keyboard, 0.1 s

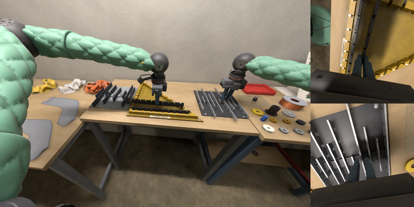R 433 373 520, 1 100 0, 99 -1 -11, 16. L 10 356 456, -2 100 0, 11 0 99, 6. Base. Head 6 39. Camera 414, 0 63 78, 100 0 0

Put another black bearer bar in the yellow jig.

L> x6
